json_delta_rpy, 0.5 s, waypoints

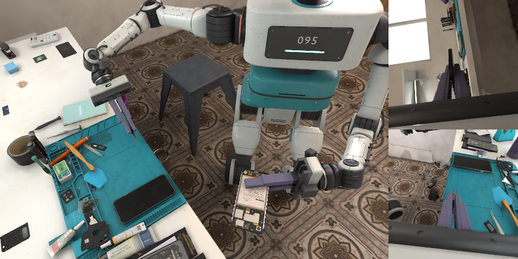R 323 -492 55, 57 58 -58, 71 -70 1, 5. L 463 -108 52, 29 -96 0, 0 0 -100, 8. Camera 814 -131 640, -65 -20 -73, -21 97 -8

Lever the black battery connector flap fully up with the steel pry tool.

{"right": {"position": {"x": 48.1, "y": 76.3, "z": 26.8}, "rotation": {"roll": -5.3, "pitch": 2.9, "yaw": 9.9}, "grip": 0.00}, "left": {"position": {"x": 0.0, "y": -0.1, "z": 0.1}, "rotation": {"roll": 0.0, "pitch": -0.1, "yaw": 0.0}, "grip": 0.00}}
